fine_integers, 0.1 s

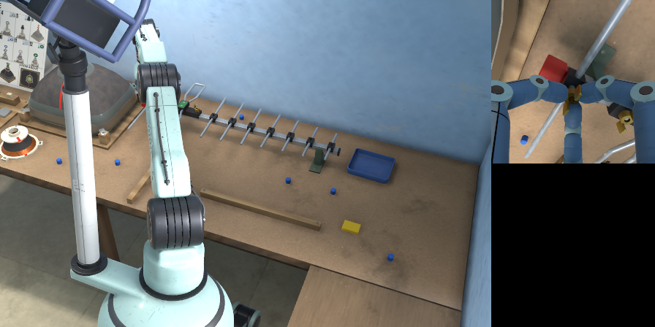R 529 400 817, 0 1 -100, 1 -100 -1, 10, tips 0 -14 132, 11 6 132, -10 6 132. Base. Camera -751 -471 1915, 68 28 -68, 38 -92 0
52905,40001,81742,-31334,-145,46,989,0,-1438,13232,1102,624,13245,-1028,580,13224,0,0,0

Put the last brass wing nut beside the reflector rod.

52905,40002,81242,-31324,-122,39,0,0,-938,12930,776,208,12989,-798,310,13062,6,-9,0
